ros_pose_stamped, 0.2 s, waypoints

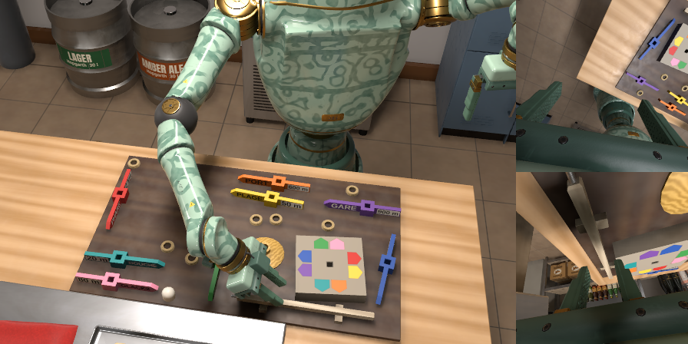R 662 -205 857, 18 64 -75, -97 26 -1, 36. L 481 240 1153, 0 0 -100, 0 -100 0, 110. Base. Camera 1270 -294 1890, -67 6 -74, 9 100 -1
right_pose: {position: {x: 0.6618, y: -0.2045, z: 0.8572}, orientation: {x: -0.572, y: 0.740, z: 0.212, w: 0.283}}
right_gripper: {position: 0.0357}
left_pose: {position: {x: 0.4810, y: 0.2404, z: 1.1529}, orientation: {x: 1.000, y: 0.000, z: -0.002, w: 0.000}}
left_gripper: {position: 0.1100}
base: {forward: 0.0000, left: 0.0000, turn_left: 0.000}

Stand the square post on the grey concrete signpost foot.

right_pose: {position: {x: 0.6615, y: -0.2018, z: 0.8158}, orientation: {x: -0.576, y: 0.737, z: 0.214, w: 0.283}}
left_pose: {position: {x: 0.4809, y: 0.2404, z: 1.1530}, orientation: {x: 1.000, y: 0.000, z: 0.000, w: 0.000}}
base: {forward: -0.0002, left: -0.0002, turn_left: 0.000}
